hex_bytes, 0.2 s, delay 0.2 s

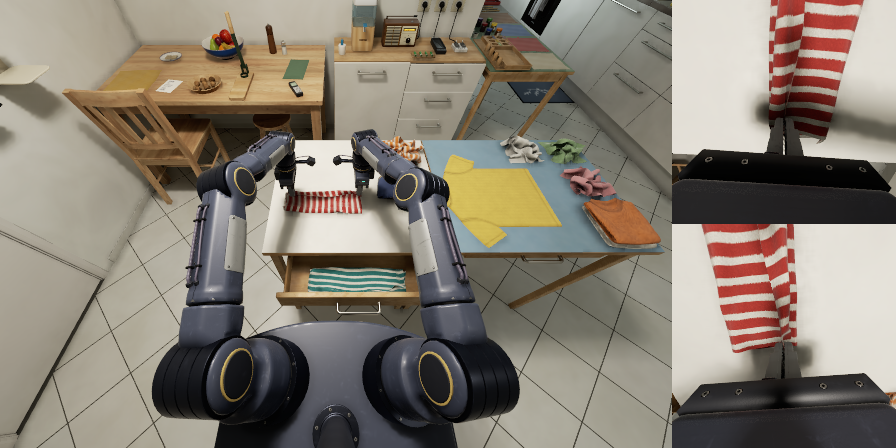R 90 717 631, 0 100 -3, 0 3 100, 2. L -169 718 626, 0 100 -4, 0 -4 -100, 2. Base. Head 0 56. Camera 1572, 0 83 56, 100 0 0

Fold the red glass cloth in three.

800800800800800800FFF7FF8058008098087FFF59800800800800800
